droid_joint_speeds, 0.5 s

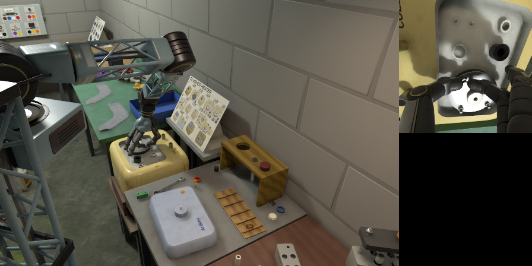R joints 39 91 48 85 -79 50 -95, 715 -88 28, -10 10 -99, -71 69 14, 8, tips 0 -17 159, 30 95 176, 0 13 161, -30 95 176. Torso joints 819. Camera -456 -644 878, 83 19 -52, 23 -97 0

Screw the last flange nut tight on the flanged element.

[-0.07, 0.04, 0.05, -0.05, -0.13, 0.23, -1.40, 0.96, 0.000, 0.006, -0.002, 0.000, 0.057, -0.039, 0.000, -0.005, -0.003, 0.000, 0.059, -0.039, -0.001]
